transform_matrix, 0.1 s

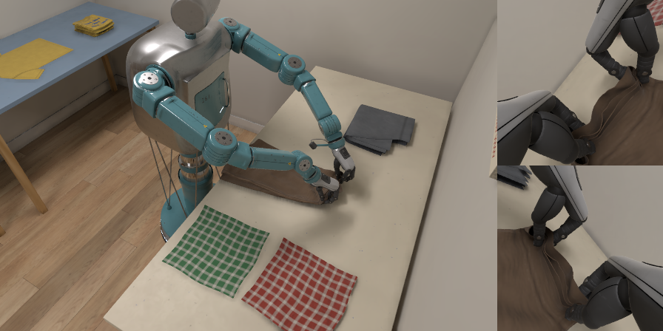R 663 -55 827, 5 3 -100, 93 35 6, 0, tips 16 36 125, 21 52 126, 3 50 125. L 681 67 828, 5 -3 -100, -94 34 -6, 0, tips 17 -36 125, 22 -52 126, 3 -49 125. Base. Camera 832 -942 1852, -35 62 -71, 87 49 0
right matrix: -0.353 0.934 0.049 0.663 0.935 0.352 0.030 -0.055 0.011 0.056 -0.998 0.827; gripper: 0.000; thumb: 0.016 0.036 0.125; index: 0.021 0.052 0.126; middle: 0.003 0.050 0.125
left matrix: -0.342 -0.939 0.048 0.681 -0.940 0.341 -0.029 0.067 0.011 -0.055 -0.998 0.828; gripper: 0.000; thumb: 0.017 -0.036 0.125; index: 0.022 -0.052 0.126; middle: 0.003 -0.049 0.125
base: 0.000 0.000 0.000

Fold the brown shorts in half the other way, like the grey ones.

right matrix: -0.351 0.935 0.048 0.665 0.936 0.350 0.026 -0.056 0.007 0.054 -0.999 0.823; thumb: 0.019 0.070 0.109; index: 0.019 0.030 0.115; middle: 0.005 0.040 0.119
left matrix: -0.339 -0.939 0.048 0.681 -0.941 0.338 -0.026 0.068 0.008 -0.054 -0.998 0.824; thumb: 0.019 -0.069 0.110; index: 0.018 -0.028 0.115; middle: 0.005 -0.041 0.119
